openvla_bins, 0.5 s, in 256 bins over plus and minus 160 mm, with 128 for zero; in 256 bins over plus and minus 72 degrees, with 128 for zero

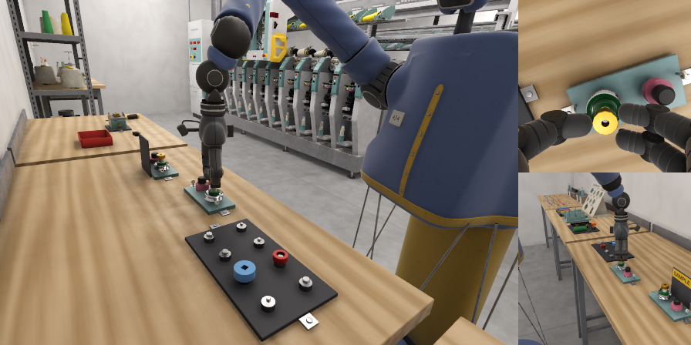R -120 24 754, -5 93 36, -23 -36 90, 25, tips 0 -24 159, 15 23 160, -15 23 161. Camera 365, 5 -93 -36

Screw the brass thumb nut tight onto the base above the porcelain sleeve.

128 128 128 132 39 93 42 128 128 128 128 128 128 128 128 128
